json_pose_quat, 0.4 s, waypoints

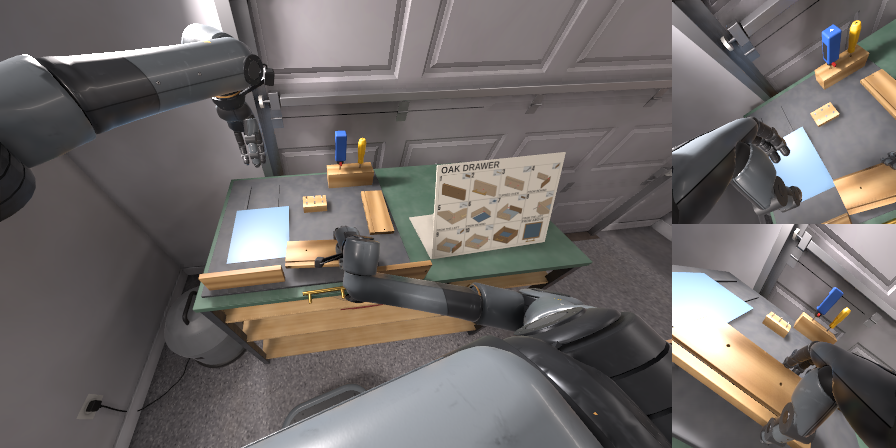R 486 -169 64, 14 2 -99, 96 -25 13, 78, tips 17 1 124, 28 96 125, 6 95 124, -17 95 121. L 657 -4 317, -44 1 -90, -89 7 44, 45, tips 17 -16 123, 26 -77 125, 6 -77 124, -15 -78 121. Base. Camera 124 -26 634, 62 -22 -75, -33 -94 0
{"right": {"position": [0.486, -0.169, 0.064], "rotation": [0.035, 0.788, 0.612, 0.061], "gripper": 0.078, "thumb": [0.017, 0.001, 0.124], "index": [0.028, 0.096, 0.125], "middle": [0.006, 0.095, 0.124], "ring": [-0.017, 0.095, 0.121]}, "left": {"position": [0.657, -0.004, 0.317], "rotation": [0.163, 0.662, -0.714, -0.160], "gripper": 0.045, "thumb": [0.017, -0.016, 0.123], "index": [0.026, -0.077, 0.125], "middle": [0.006, -0.077, 0.124], "ring": [-0.015, -0.078, 0.121]}, "base": [0.000, 0.000, 0.000]}

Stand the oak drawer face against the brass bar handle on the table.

{"right": {"position": [0.543, -0.118, 0.149], "rotation": [0.204, 0.720, 0.628, 0.212], "gripper": 0.063, "thumb": [0.022, 0.054, 0.113], "index": [0.026, 0.067, 0.125], "middle": [0.006, 0.078, 0.123], "ring": [-0.017, 0.087, 0.121]}, "left": {"position": [0.652, -0.004, 0.306], "rotation": [0.164, 0.662, -0.714, -0.160], "gripper": 0.044, "ring": [-0.016, -0.077, 0.121]}}
